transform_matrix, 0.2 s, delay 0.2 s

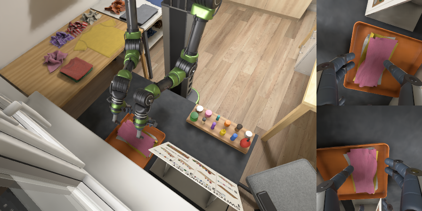R 593 32 120, 1 3 -100, -100 0 -1, 72, tips 0 -45 146, 12 44 146, -12 44 147. L 594 191 120, -1 5 -100, 98 18 0, 66, tips 0 42 146, 12 -41 147, -12 -41 147. Base. Camera 831 509 1000, -40 -34 -85, -56 83 -7
right matrix: -0.003 -1.000 0.010 0.593 -0.999 0.003 0.033 0.032 -0.033 -0.009 -0.999 0.120; gripper: 0.072; thumb: 0.000 -0.045 0.146; index: 0.012 0.044 0.146; middle: -0.012 0.044 0.147
left matrix: -0.175 0.985 -0.006 0.594 0.983 0.175 0.051 0.191 0.051 0.003 -0.999 0.120; gripper: 0.066; thumb: 0.000 0.042 0.146; index: 0.012 -0.041 0.147; middle: -0.012 -0.041 0.147
base: 0.000 0.000 0.000

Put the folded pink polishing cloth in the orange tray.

right matrix: -0.011 -1.000 0.008 0.584 -0.999 0.011 0.030 0.022 -0.030 -0.007 -1.000 0.127; gripper: 0.091; thumb: 0.000 -0.058 0.146; index: 0.012 0.056 0.146; middle: -0.012 0.057 0.147
left matrix: -0.167 0.986 0.000 0.586 0.985 0.167 0.048 0.185 0.047 0.008 -0.999 0.127; gripper: 0.084; thumb: 0.000 0.055 0.146; index: 0.012 -0.054 0.147; middle: -0.012 -0.053 0.147
